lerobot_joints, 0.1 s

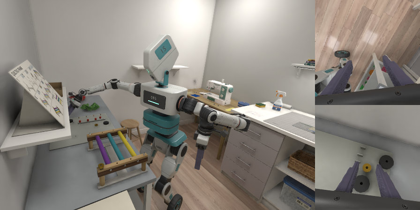R joints 101 92 -118 64 -64 38 -29, 466 -740 67, 64 -12 -76, -19 -98 0, 45. L joints 123 97 -103 120 -83 109 -51, 301 451 173, 0 0 -100, 97 26 0, 80. Torso joints 322. Base. Camera 965 675 709, -74 -58 -35, -63 77 7
{"right_j1.pos": 101.3, "right_j2.pos": 92.2, "right_j3.pos": -117.7, "right_j4.pos": 64.1, "right_j5.pos": -63.9, "right_j6.pos": 37.8, "right_j7.pos": -29.4, "right_grip.pos": 36, "left_j1.pos": 123.3, "left_j2.pos": 97.3, "left_j3.pos": -103.3, "left_j4.pos": 120.3, "left_j5.pos": -83.2, "left_j6.pos": 109.1, "left_j7.pos": -50.5, "left_grip.pos": 63, "t1.pos": 322.4, "forward.pos": 0.0, "left.pos": 0.0, "turn_left.pos": 0.0}

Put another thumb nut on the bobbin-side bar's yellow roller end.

{"right_j1.pos": 100.7, "right_j2.pos": 91.5, "right_j3.pos": -118.3, "right_j4.pos": 63.4, "right_j5.pos": -62.5, "right_j6.pos": 37.0, "right_j7.pos": -30.1, "right_grip.pos": 35, "left_j1.pos": 123.3, "left_j2.pos": 97.2, "left_j3.pos": -103.3, "left_j4.pos": 120.3, "left_j5.pos": -83.2, "left_j6.pos": 109.1, "left_j7.pos": -50.5, "left_grip.pos": 63, "t1.pos": 322.4, "forward.pos": 0.1, "left.pos": -0.1, "turn_left.pos": 0.0}
